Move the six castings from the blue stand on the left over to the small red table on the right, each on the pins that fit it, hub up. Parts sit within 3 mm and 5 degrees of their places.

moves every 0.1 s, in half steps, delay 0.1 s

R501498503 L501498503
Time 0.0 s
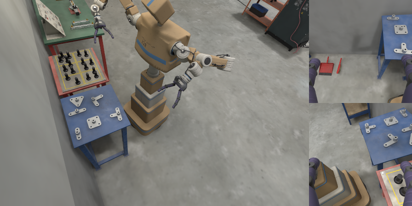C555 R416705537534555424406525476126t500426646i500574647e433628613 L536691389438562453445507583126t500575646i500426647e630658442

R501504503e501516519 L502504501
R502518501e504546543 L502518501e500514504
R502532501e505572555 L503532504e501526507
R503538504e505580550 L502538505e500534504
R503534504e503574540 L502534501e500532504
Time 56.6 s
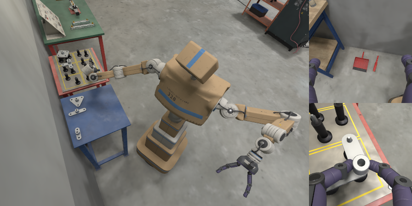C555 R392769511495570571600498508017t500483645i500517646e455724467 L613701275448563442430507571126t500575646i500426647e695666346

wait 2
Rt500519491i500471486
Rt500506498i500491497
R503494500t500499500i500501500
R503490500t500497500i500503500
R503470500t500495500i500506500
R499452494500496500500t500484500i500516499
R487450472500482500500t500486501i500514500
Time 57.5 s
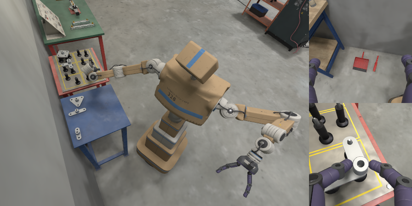C555 R392764510494570571600499510032t500475645i500524647e455722469 L613701275448563442430507571126t500575646i500426647e695666346

R474458443501466498500t500491500i500509500
R466474421503454500500t500498500
R462490407502448501500e512518510
R461498399500446500500e514524499
R461498396500446500500e512528482
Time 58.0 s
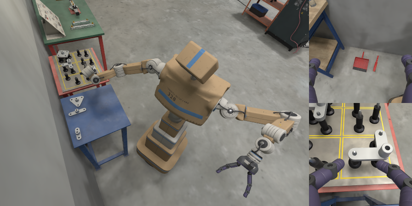C555 R381758488465569563587498550050t500466646i500533647e457724472 L613701275448563442430507571126t500575646i500426647e695666346

R464496391500446503500
R469498385500446503500
R475496385499446502500
R479496383499446502500
R486498381499446504500
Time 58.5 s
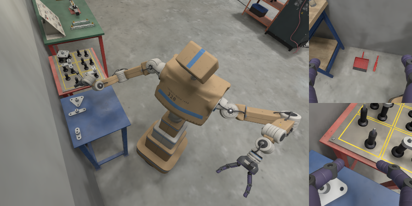C555 R373758456439569539552498585050t500466646i500533647e461733463 L613701275448563442430507571126t500575646i500426647e695666346

R492498380499446504500
R499498381499446504500
R504498380499444502500
R512498384499444502500
R518500383497444503500
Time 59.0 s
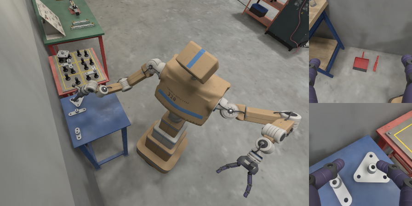C555 R373758422427568504504498600050t500466646i500533647e469743448 L613701275448563442430507571126t500575646i500426647e695666346

R525502386497444503500
R528506392497446503500e543520434
R533510396497444503500e541510433
R535512400497444503500e538500428
R537518406497446500500
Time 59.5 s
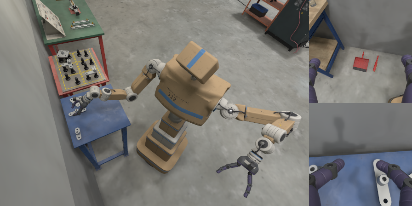C555 R382760392433567466454499589050t500466646i500533647e481746430 L614701275448563442430507571126t500575646i500426647e695666346

R538526412497446500500
R534536422497450500500
R530546437497458500500
R517548463497474500500
R508542483497488500500
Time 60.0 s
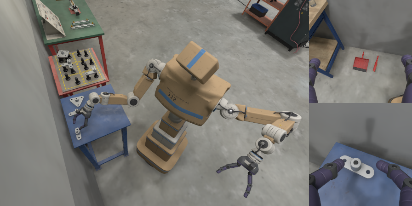C555 R391771372452566442423500564050t500466646i500533647e484743419 L614701275448563442430507571126t500575646i500426647e695666346

R504524498500494500500
hold
R500498503
hold
R499500502t500504500i500495500
R494512498
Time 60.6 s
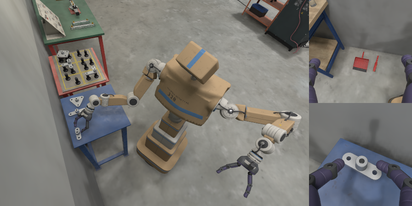C555 R391775371453566441421500562049t500467646i500533647e484743420 L614701275448563442430507571126t500575646i500426647e695666346

R491526492t500504500i500495500
R489534491t500504500i500495500
R489538491t500504500i500495500
R491534492t500504500i500495500
R494524495t500504500i500495500
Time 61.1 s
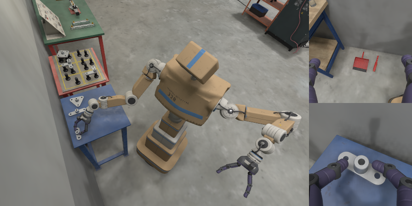C555 R388784368453566441421500562034t500473646i500525647e480742422 L614701275448563442430507571126t500575646i500426647e695666346

R498510499t500504500i500495500
R502502501t500504500i500495500
Rt500504500i500495500
Rt500504500i500499500
Rt500504500i500501500
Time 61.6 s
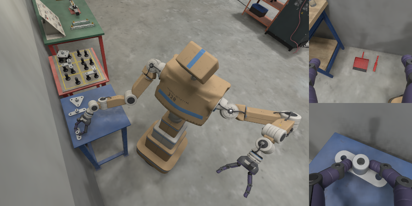C555 R388786367453566441421500562023t500480646i500520647e479742422 L614701275448563442430507571126t500575646i500426647e695666346

Rt500499500i500498499
Rt500507497i500486495
Rt500515494i500474489
Rt500522490i500468484
hold
hold
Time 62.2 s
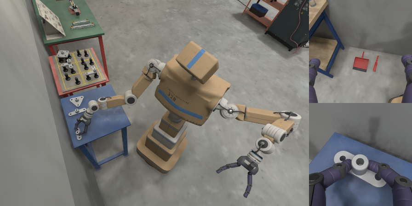C555 R388786367453566441421500562018t500481645i500516646e479742422 L614701275448563442430507571126t500575646i500426647e695666346

hold
hold
R497496503
hold
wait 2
R502468504
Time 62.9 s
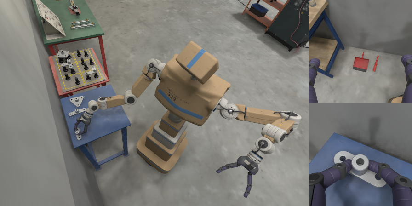C555 R387786367453566441421500562018t500482645i500516646e479741422 L614701275448563442430507571126t500575646i500426647e695666346

R502438504
R501412506500502500500
R498392512500506500500
R495386532498514499500
R492394555498522499500
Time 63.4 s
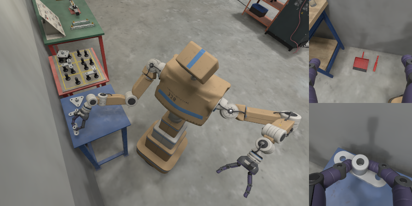C555 R387762371450566443425500566018t500482645i500516646e480740418 L614701275448563442430507571126t500575646i500426647e695666346

R487430577500532500500
R483468591500538500500
R485488583500534500500
R488496562500526500500
R494498536500516500500
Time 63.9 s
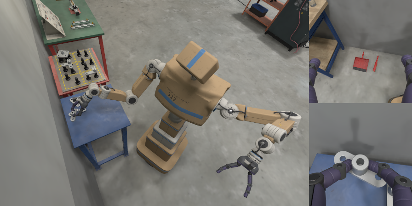C555 R383753391436566460447500585018t500482645i500516646e480744426 L614701275448563442430507571126t500575646i500426647e695666346

hold
hold
hold
B499494497
B497484492
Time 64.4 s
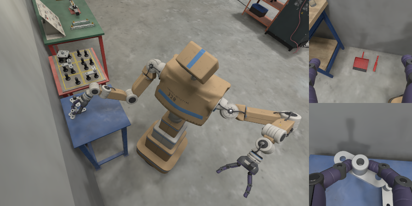C555 R382753394435566462450500586018t500482645i500516646e479745428 L613702275447563442430507571126t500575646i500426647e694666346

B495473487
B492463482
B490455477
B490449474
B489444472
